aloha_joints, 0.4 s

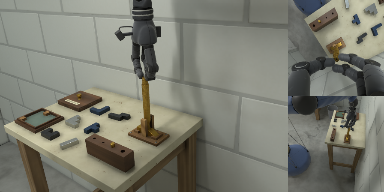R joints 108 18 -113 84 -75 19 103, 867 -56 208, 0 1 -100, 63 78 0, 0, tips 0 -14 159, 15 15 162, -15 0 155. Torso joints 681. Camera 187 -532 509, 74 54 -40, 56 -83 -7
[1.883, 0.323, -1.973, 1.461, -1.300, 0.325, 1.801, 0.00, 0.000, -0.014, 0.159, 0.015, 0.015, 0.162, -0.015, 0.000, 0.155, 0.681]

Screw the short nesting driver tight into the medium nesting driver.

[1.914, 0.319, -2.029, 1.478, -1.248, 0.355, 2.160, 0.00, 0.000, -0.002, 0.151, 0.015, -0.001, 0.152, -0.015, -0.001, 0.154, 0.681]
